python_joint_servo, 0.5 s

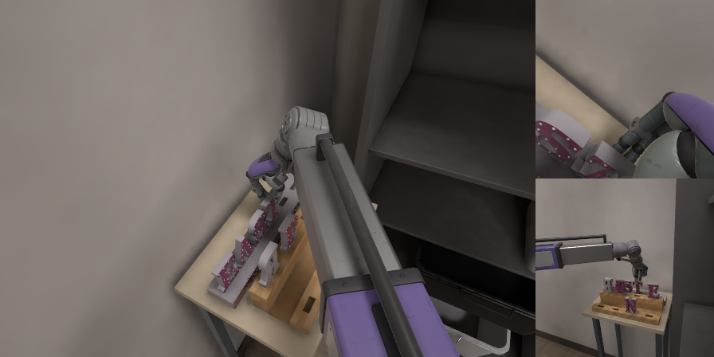R joints 48 88 197 25 -71 -58, 583 -481 112, -13 -1 -99, 99 10 -14, 12, tips 14 34 121, 23 60 122, 6 61 123, -8 29 64, -17 31 56. Torso joints 691. Base. Camera 268 -102 673, 45 -54 -71, -81 -58 -7
arm.servo_j([0.840, 1.534, 0.197, 0.429, -1.244, -1.018])
arm.gripper.move(0.012)
arm.move_thumb(0.014, 0.034, 0.121)
arm.move_index(0.023, 0.060, 0.122)
arm.move_middle(0.006, 0.061, 0.123)
arm.move_ring(-0.008, 0.029, 0.064)
arm.move_little(-0.017, 0.031, 0.056)
torso.move(0.691)
base.move(0.000, 0.000, 0.000)

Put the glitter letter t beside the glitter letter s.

arm.servo_j([0.841, 1.541, 0.197, 0.428, -1.251, -1.015])
arm.gripper.move(0.016)
arm.move_thumb(0.014, 0.031, 0.122)
arm.move_index(0.024, 0.063, 0.123)
arm.move_middle(0.006, 0.063, 0.123)
arm.move_ring(-0.008, 0.029, 0.063)
arm.move_little(-0.017, 0.031, 0.057)
